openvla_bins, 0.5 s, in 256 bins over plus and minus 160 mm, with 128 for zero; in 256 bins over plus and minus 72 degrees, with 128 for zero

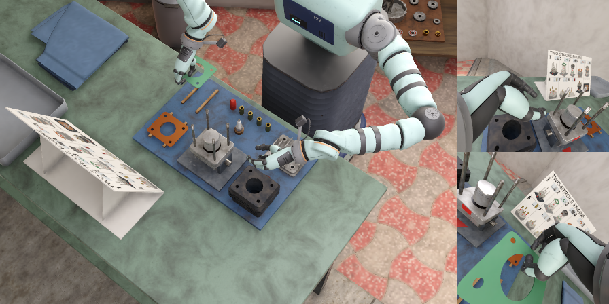R -126 -217 1857, 1 49 87, -62 69 -37, 5, tips 14 25 91, 15 50 92, 5 37 59. L 71 3 1701, -67 -21 71, 62 -69 38, 15, tips 13 -20 105, 13 -58 105, 5 -36 63. Base. Camera 1719, -2 -48 -87

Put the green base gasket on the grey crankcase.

131 169 53 128 128 128 0 128 128 128 128 128 128 128 128 128 127 129 130 128 128 128 17 128 123 126 129 134 127 128 128 127 128 128 128
